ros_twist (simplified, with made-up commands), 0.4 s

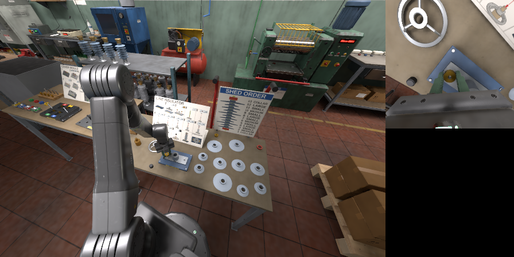R 246 -423 40, 1 -1 -100, -60 -80 0, 29. Base. Head -62 45. Camera -132 -75 763, 33 -63 -71, -89 -46 0

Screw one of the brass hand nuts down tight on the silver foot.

twist: {linear: {x: 0.000, y: -0.001, z: -0.002}, angular: {x: 0.00, y: 0.00, z: 1.90}}
gripper: {position: 0.041}
cmd_vel: {linear: {x: 0.000, y: 0.000}, angular: {z: 0.000}}
head: {pan: 0.00, tilt: 0.00}
